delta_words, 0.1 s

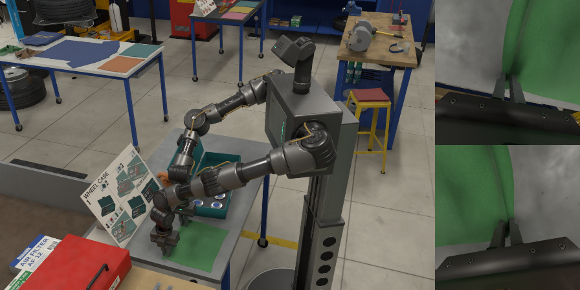R -172 1315 1378, 0 100 0, -95 0 30, 11. L -233 1315 1204, 0 100 0, 96 0 -30, 11. Base. Camera 2168, -1 54 84, 100 2 0

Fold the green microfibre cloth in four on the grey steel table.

R down 3 tipaway 0 close 1 L right 1 down 3 tipaway 0 close 1 B500500500
